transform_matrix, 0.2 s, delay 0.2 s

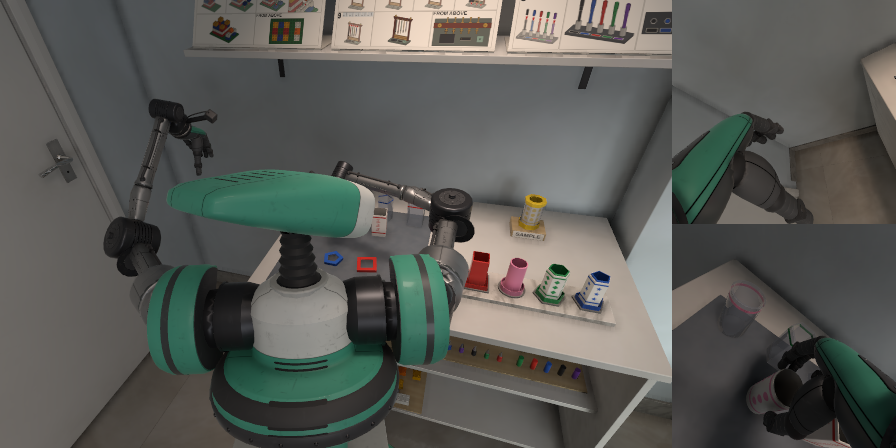R 682 -100 73, 0 1 -100, 95 -32 -1, 56, tips 15 11 124, 24 82 125, 6 82 125, -10 40 66, -21 39 59. L 669 328 287, 0 0 -100, -100 0 0, 96, tips 15 12 123, 21 -106 124, 4 -106 125, -13 -107 122, -28 -104 102. Base. Camera -359 -80 784, 81 2 -59, -2 -100 -5
right matrix: 0.321 0.947 -0.003 0.682 0.947 -0.321 0.007 -0.100 0.006 -0.006 -1.000 0.073; gripper: 0.056; thumb: 0.015 0.011 0.124; index: 0.024 0.082 0.125; middle: 0.006 0.082 0.125; ring: -0.010 0.040 0.066; little: -0.021 0.039 0.059
left matrix: -0.002 -1.000 -0.003 0.669 -1.000 0.002 0.000 0.328 0.000 0.003 -1.000 0.287; gripper: 0.096; thumb: 0.015 0.012 0.123; index: 0.021 -0.106 0.124; middle: 0.004 -0.106 0.125; ring: -0.013 -0.107 0.122; little: -0.028 -0.104 0.102
base: 0.000 0.000 0.000

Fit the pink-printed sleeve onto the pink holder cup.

right gripper: 0.045; thumb: 0.015 0.018 0.124; index: 0.024 0.076 0.125; middle: 0.006 0.076 0.125; ring: -0.010 0.040 0.065
